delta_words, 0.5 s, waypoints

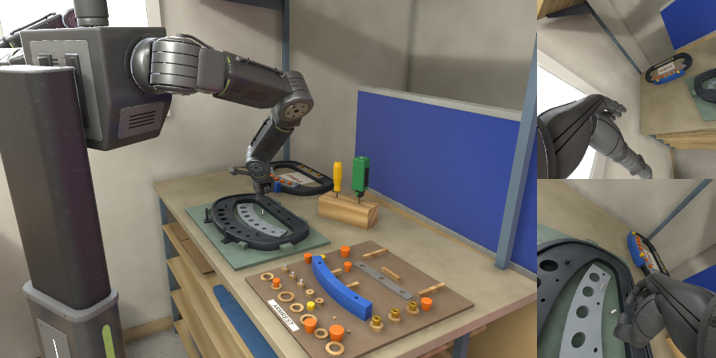R -39 532 1299, 0 100 0, 17 0 99, 7, tips 15 25 90, 15 54 91, 5 36 62, -8 34 55, -18 32 50. L -523 120 1420, 1 100 0, -54 0 -84, 81, tips 13 10 103, 18 -89 104, 3 -90 105, -11 -90 102, -24 -88 86. Base. Camera 609, -1 33 94, 100 2 0

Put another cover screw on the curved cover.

R left 8 up 7 near 23 cw 38 open 1t500499500i500500500m500500500r500500500l500500500 L right 0 B500500500
